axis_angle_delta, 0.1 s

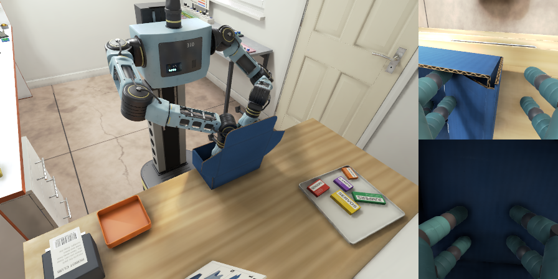R 488 -19 798, 0 0 -100, -9 100 0, 43, tips 19 -29 131, 19 30 131, -19 29 131, -19 -28 131. L 422 130 836, 0 -22 -98, -4 98 -22, 74, tips 19 45 131, 19 -45 131, -19 -44 131, -19 45 131. Base. Camera 981 -432 1513, -62 43 -66, 53 85 5

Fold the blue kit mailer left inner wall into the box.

right position: 0.0 -0.1 -1.4; rotation: 0.08 -0.64 0.76 0.2; gripper: 4.1; thumb: 0.0 0.0 0.1; index: 0.0 -0.1 0.0; middle: 0.0 0.0 0.0; ring: 0.0 0.1 0.0
left position: 0.3 0.1 -0.1; rotation: 0.43 0.14 -0.89 0.6; gripper: 7.5; thumb: 0.0 0.1 0.0; index: 0.0 -0.1 0.0; middle: 0.0 0.2 0.0; ring: 0.0 0.1 0.0
base: 0.0 0.0 0.0
